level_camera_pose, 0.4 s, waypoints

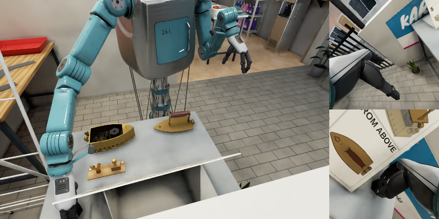R -291 586 210, -14 99 -4, 30 0 -95, 33, tips 16 20 124, 21 69 125, 4 68 125. L 331 377 767, 0 100 0, -60 0 80, 96, tips 15 12 123, 21 -106 124, 4 -106 125. Base. Camera 618, -1 65 76, 100 1 0
R427646303486599496530500405033t500500500i500500500m500500500 L583594442500600500440500580096t500500500i500500500m500500500 B500500500

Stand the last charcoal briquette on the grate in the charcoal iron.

R423635310486599497520500402019t501512498i500494499m500495498
